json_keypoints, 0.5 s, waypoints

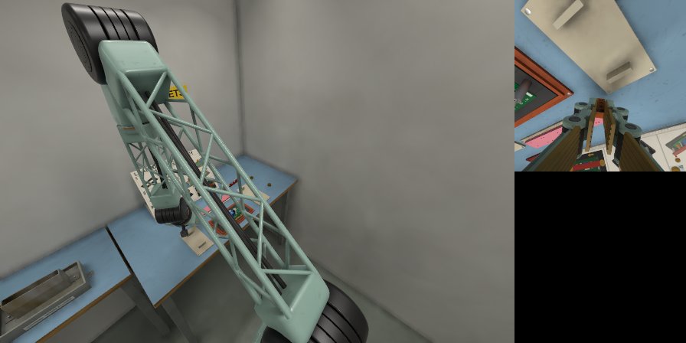R 708 -123 56, 43 -37 -82, 70 72 4, 12. Base. Camera 38 143 804, 55 -62 -56, -75 -66 0
{"arm": {"points": [655.5, -77.7, 154.2, 696.5, -134.2, 55.3, 718.8, -111.2, 56.6]}, "base": [0.0, 0.0, 0.000]}

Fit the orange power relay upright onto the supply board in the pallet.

{"arm": {"points": [691.2, -58.8, 153.5, 718.4, -117.7, 51.4, 745.9, -115.6, 61.8]}}
